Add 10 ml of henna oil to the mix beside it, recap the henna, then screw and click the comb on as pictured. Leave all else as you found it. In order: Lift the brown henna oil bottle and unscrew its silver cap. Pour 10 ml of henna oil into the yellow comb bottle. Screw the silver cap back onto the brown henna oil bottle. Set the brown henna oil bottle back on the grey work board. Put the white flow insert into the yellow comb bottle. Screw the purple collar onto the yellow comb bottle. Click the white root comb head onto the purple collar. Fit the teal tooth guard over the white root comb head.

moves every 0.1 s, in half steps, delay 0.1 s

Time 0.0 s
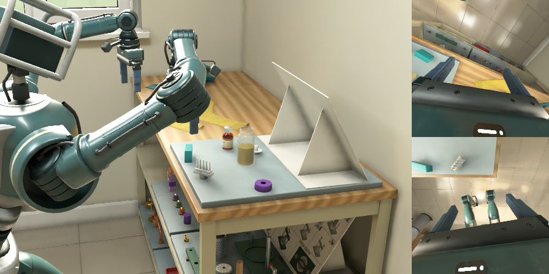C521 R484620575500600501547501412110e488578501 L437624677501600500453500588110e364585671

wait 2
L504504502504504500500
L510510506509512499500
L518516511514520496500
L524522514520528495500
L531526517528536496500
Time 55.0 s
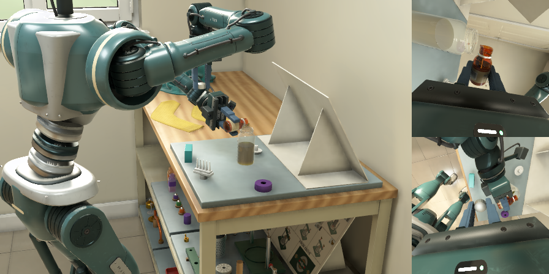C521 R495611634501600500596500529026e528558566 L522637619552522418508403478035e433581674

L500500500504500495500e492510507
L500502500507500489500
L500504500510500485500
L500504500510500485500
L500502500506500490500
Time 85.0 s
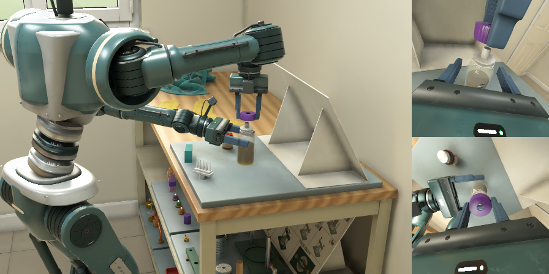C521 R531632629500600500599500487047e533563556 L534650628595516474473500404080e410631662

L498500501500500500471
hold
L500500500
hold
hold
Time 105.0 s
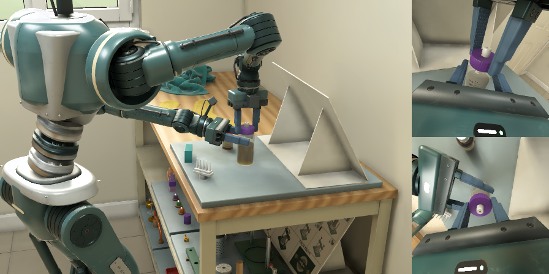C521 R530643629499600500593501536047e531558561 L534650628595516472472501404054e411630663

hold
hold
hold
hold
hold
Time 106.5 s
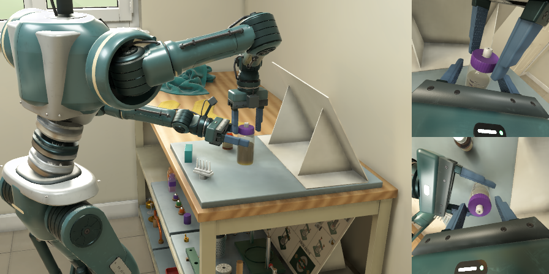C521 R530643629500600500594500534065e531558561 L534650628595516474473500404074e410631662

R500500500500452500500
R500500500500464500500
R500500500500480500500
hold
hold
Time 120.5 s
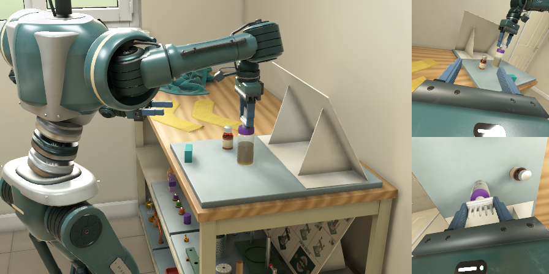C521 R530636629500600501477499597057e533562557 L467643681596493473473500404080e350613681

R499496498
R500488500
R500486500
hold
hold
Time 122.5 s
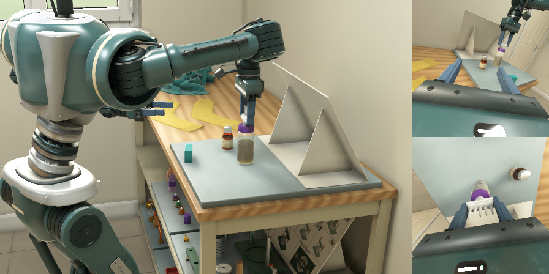C521 R530634629500600500477500597057e533561556 L467643682596493473473500404080e350613681

R500510500
R500508500500500500516
R500504500
hold
R500502500
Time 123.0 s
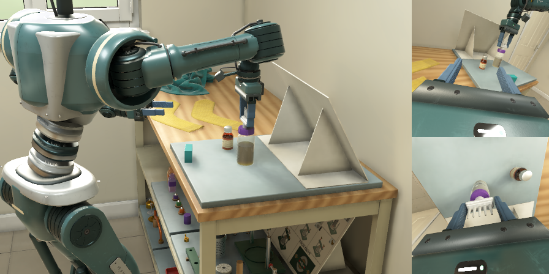C521 R530636629499600500477500597066e533562556 L467643682596493473473500404080e350613681

hold
hold
hold
hold
R500472500e497480499
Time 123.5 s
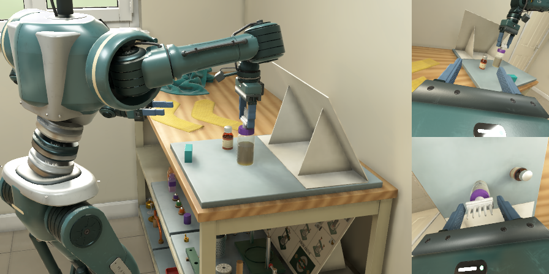C521 R530636629500600500477500597073e533562556 L467643682596493473473500404080e350613681

R498444501500498500497
R489424502500486500500
R475422505500472500494
R443448510500458500500
R415486512500446500495
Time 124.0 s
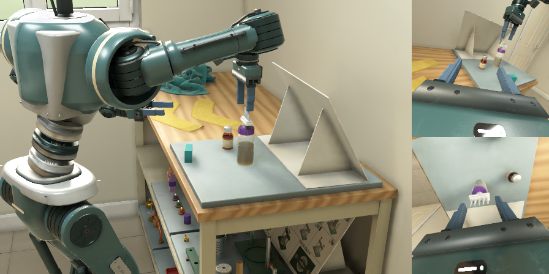C521 R527621629500600500467500594064e531555555 L467643681596493473473500404080e350612681

R405518516500440500500
R407536515500440500494
R411550514499440503500
R415560512499440503495
R424568512501440502500e486528547
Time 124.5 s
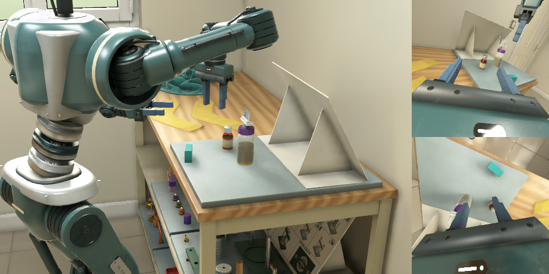C521 R503626633500600500422500563053e529556564 L467643682596493473473500404080e350612681

R433576509500442500500
R447582508500442500500
R459584505501446502500
R478576501501458502500
R491560501500472500500
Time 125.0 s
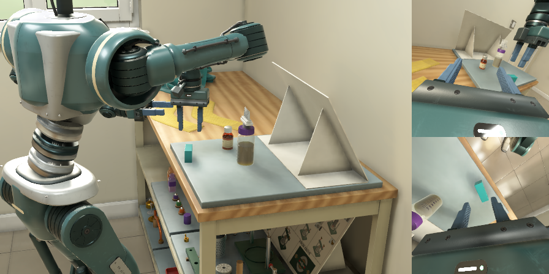C521 R486647636500600499401500513048e525567577 L467643682596493473473500404080e350612681

R498532501
R500510500
R500500500501500502500
hold
hold
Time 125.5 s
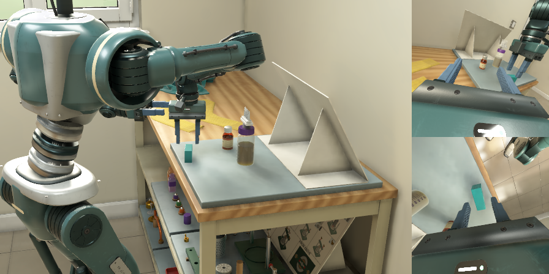C521 R485655636500600500400500500048e524572579 L467643682596493473473500404080e350612681

R501516497502502499500
R504532495501504497500
R505534497499504498500
R502528499
R500522500
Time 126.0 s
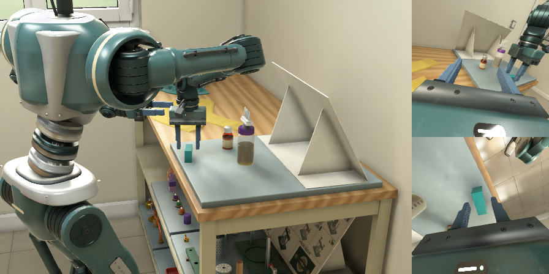C521 R486660635500600500400500502048e524575579 L467643682596493473473500404080e350612681

R500516500
R500510500
hold
R500500500
R500500500502500499467
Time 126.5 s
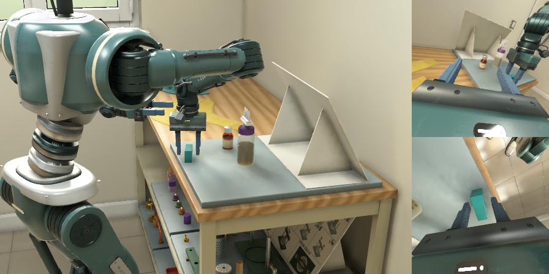C521 R486664635500600500400500502048e524577579 L467643682596493473473500404080e350612681

hold
hold
hold
hold
hold
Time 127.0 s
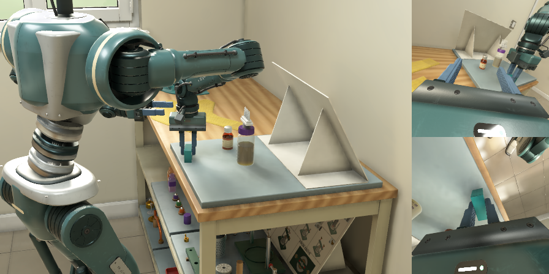C521 R486664635501600501400501502022e524577579 L467643682596493473473500404080e350612681

hold
hold
R504468500
R511436498498496501500e508454486
R526414497498492501500
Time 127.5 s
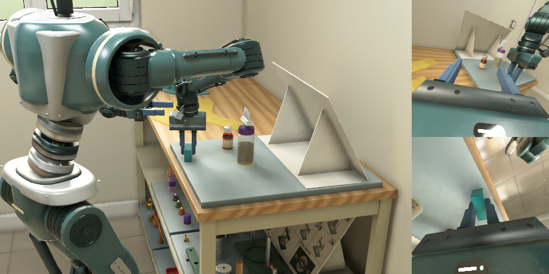C521 R486662635501600501400501502022e524576579 L467643682596493473473500404080e350612681

R543406494500490500500
R558406492500488500500
R566410490498488501500
R570412489498488501500
R572416488500490500500
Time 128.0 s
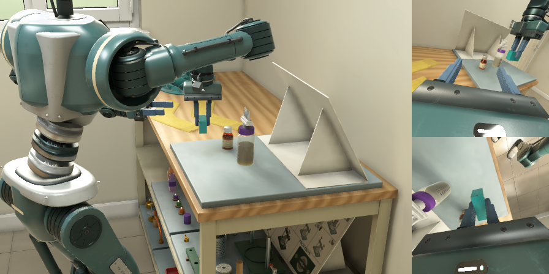C521 R498637633500600500400500492022e529562567 L467643682596493473473500404080e350613681

R578418487499490498500
R583424487499488498500
R585434488500488500500
R587450487500490500500
R565492488498492501500
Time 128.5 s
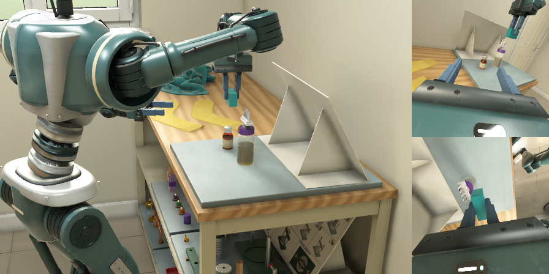C521 R520615630500600501402500481022e531555555 L467643682596493473473500404080e350613681

R538526494499494498500e504508495
R517528497
R504510500
R500502500500500500500
hold
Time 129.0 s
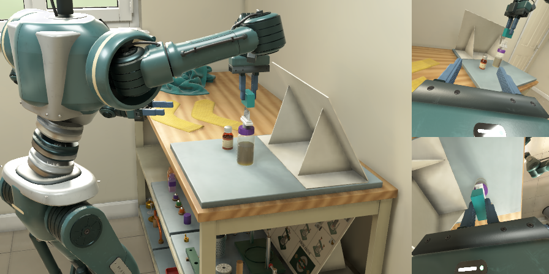C521 R530617628501600500403501477022e532556553 L467643682596493473473500404080e350613681

R498502501
R498508501
R499516503
R499522503498500501500
R500526500
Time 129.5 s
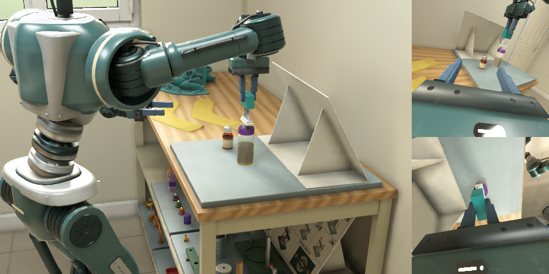C521 R530618628500600500403500477022e532557553 L467643682596493473473500404080e350613681

R500528500
R500526500
R498526501501500502500
R498526501
R500524500
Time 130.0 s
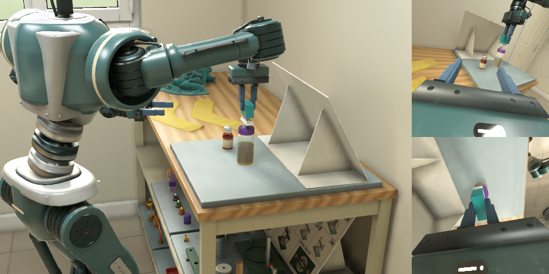C521 R530626628499600500403499477022e533561554 L467643682596493473473500404080e350613681

R502520499
R499512498
R499510498
hold
hold
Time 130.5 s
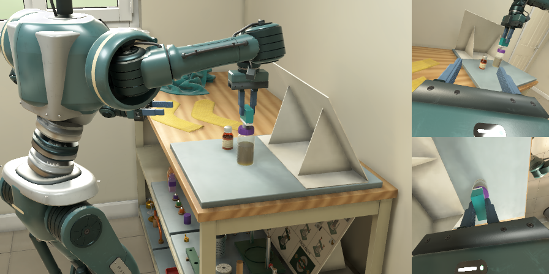C521 R530629629500600501403500477022e533562554 L467643681596493473473500404080e350613681

hold
hold
hold
R499516498
R499522498
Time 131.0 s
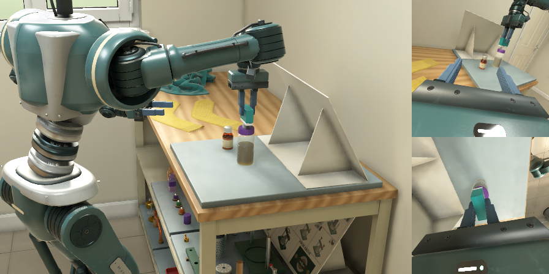C521 R530629629500600500403500477022e533562554 L467643681596493473473500404080e350613681

R499532498
R499540498
hold
R501542497
hold
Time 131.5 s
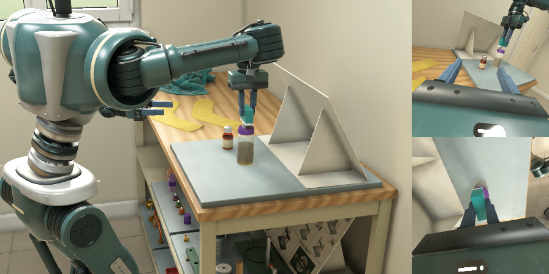C521 R530629629500600501403500477022e533562555 L467643681596493473473500404080e350613681

R499538498
R499524498
R499508498
R500496500
R500488500
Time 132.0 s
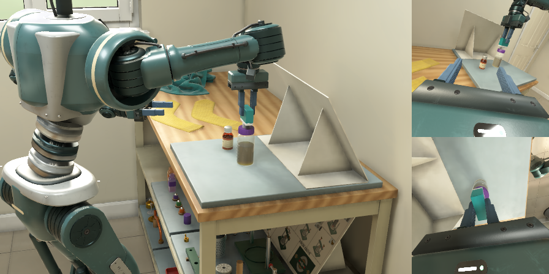C521 R530629629500600500403500477022e533562554 L467643681596493473473500404080e350613681

R500486500
hold
hold
hold
hold
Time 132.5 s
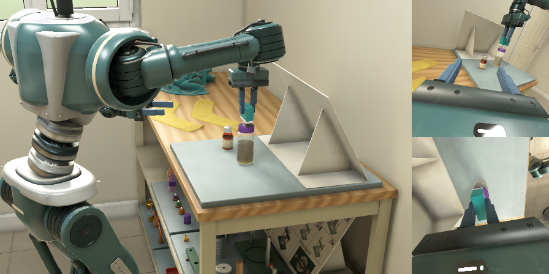C521 R530627629499600500403499477022e533562554 L467643682596493473473500404080e350613681

hold
hold
hold
hold
hold
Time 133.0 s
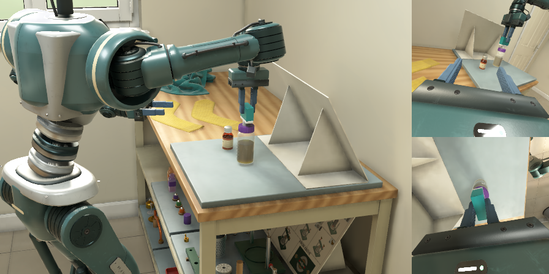C521 R530627629499600500403499477022e533562554 L467643682596493473473500404080e350613681

hold
hold
hold
hold
hold
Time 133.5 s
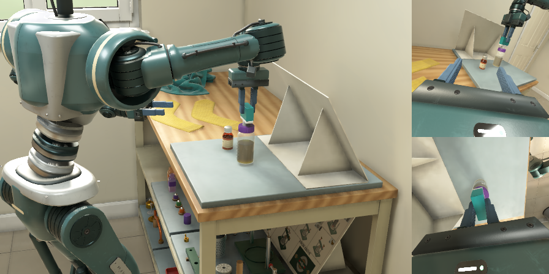C521 R530627628499600500403499477022e533562554 L467643682596493473473500404080e350613681

hold
R500504500
R500508500
R500510500
R500508500500500500517
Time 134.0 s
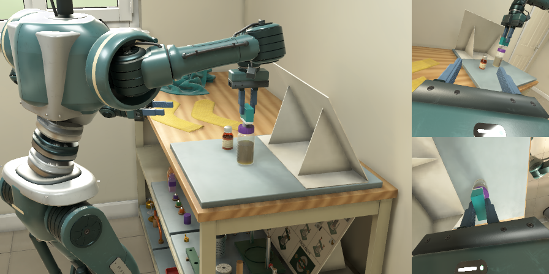C521 R530628628499600500403499477022e533562554 L467643682596493473473500404080e350613681

hold
hold
hold
hold
hold
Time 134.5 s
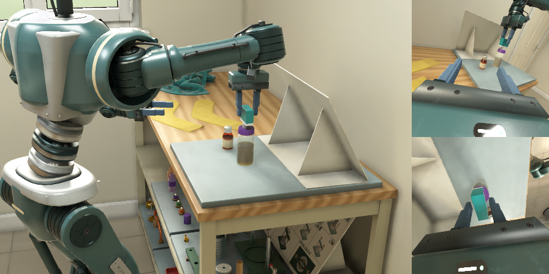C521 R530629629499600500403499477039e533563554 L467643682596493473473500404080e350613681

hold
hold
hold
hold
hold
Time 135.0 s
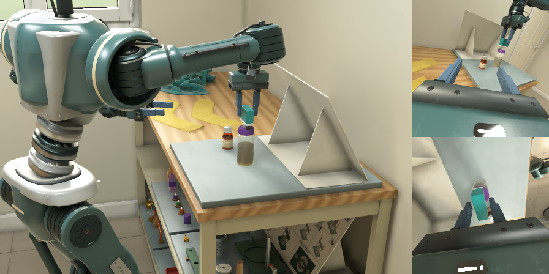C521 R530629628499600500403499477039e533563554 L467643682596493473473500404080e350613681

hold
hold
R500496500
R500476500
R496452498500500500506e496470493
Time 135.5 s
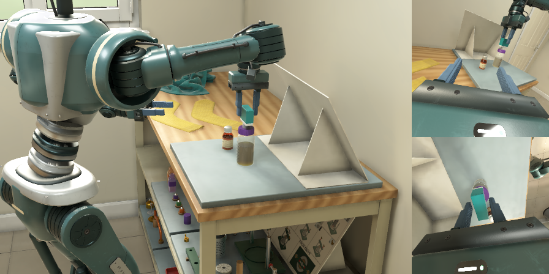C521 R530629628499600500403499477039e533562554 L467643682596493473473500404080e350613681

R484434484
R469428470500500500508
R456436456
R450450450
R455464454
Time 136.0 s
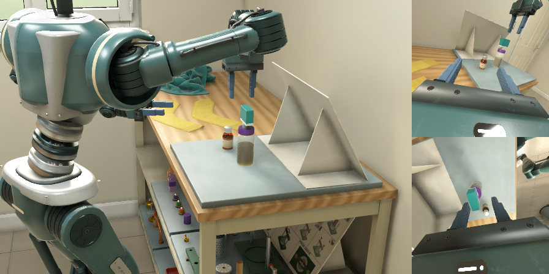C521 R523613622499600500403500477050e533554548 L467643682596493473473500404080e350613681

R463474464
R479488480
hold
R500500500
hold
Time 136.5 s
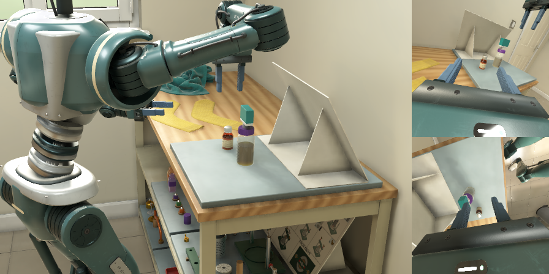C521 R515607614500600500403500477050e532551541 L467643682596493473473500404080e350613681

hold
hold
hold
hold
hold
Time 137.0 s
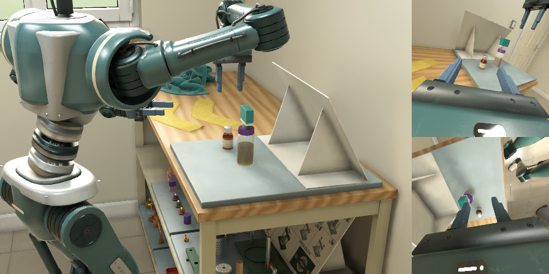C521 R515607614499600500403499477050e532551541 L467643682596493473473500404080e350613681

hold
hold
hold
hold
hold
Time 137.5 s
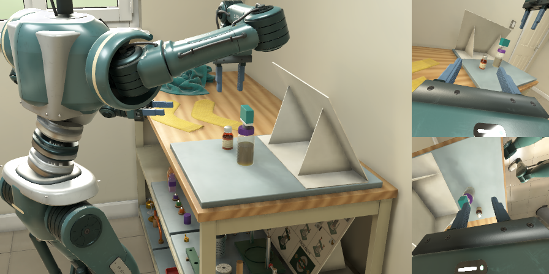C521 R515607614499600500403499477050e532551541 L467643682596493473473500404080e350612681

hold
hold
hold
hold
hold
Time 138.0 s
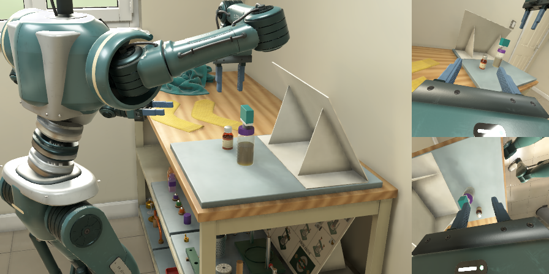C521 R515607614499600500403499477050e532551541 L467643682596493473473500404080e350612681

done
